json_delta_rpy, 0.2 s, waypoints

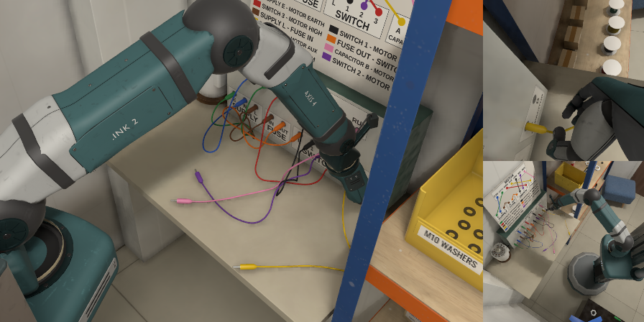R 566 -419 899, 72 13 -68, -49 -60 -64, 8, tips 18 30 107, 18 64 108, 6 43 74. Base. Camera -258 -393 1717, 69 19 -70, 27 -96 1

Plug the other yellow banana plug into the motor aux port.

{"arm": {"position": {"x": -40.8, "y": 25.1, "z": 6.9}, "rotation": {"roll": -6.2, "pitch": 4.0, "yaw": 14.3}, "thumb": {"thumb_x": 0.0, "thumb_y": -0.1, "thumb_z": 0.0}, "index": {"index_x": -0.1, "index_y": -0.4, "index_z": -0.1}, "middle": {"middle_x": 0.0, "middle_y": 0.2, "middle_z": 0.6}}, "base": {"forward": 0.2, "left": 0.0, "turn_left": 0.0}}
